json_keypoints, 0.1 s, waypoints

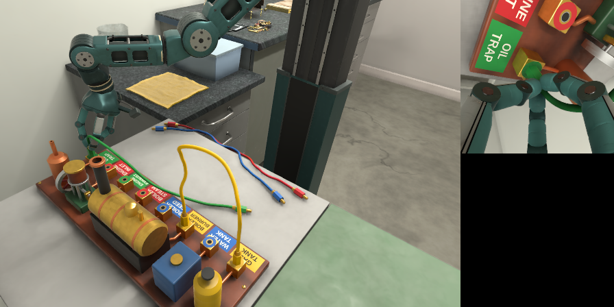R 563 -249 84, 45 4 -89, 89 8 45, 1, tips 0 -4 149, 10 6 152, -9 5 152. Base. Camera 806 468 581, -59 -53 -61, -69 72 5
{"arm": {"points": [508.8, -253.7, 190.6, 553.4, -249.5, 78.8, 572.2, -247.8, 88.4], "thumb": [0.0, -3.7, 148.8], "index": [10.4, 6.0, 151.9], "middle": [-9.4, 5.4, 151.9]}, "base": [0.0, 0.0, 0.000]}

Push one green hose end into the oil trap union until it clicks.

{"arm": {"points": [509.8, -253.9, 190.4, 539.6, -251.0, 71.0, 588.2, -246.6, 95.8], "thumb": [0.0, 19.9, 130.9], "index": [-24.7, -14.3, 119.5], "middle": [25.3, -14.9, 119.6]}}
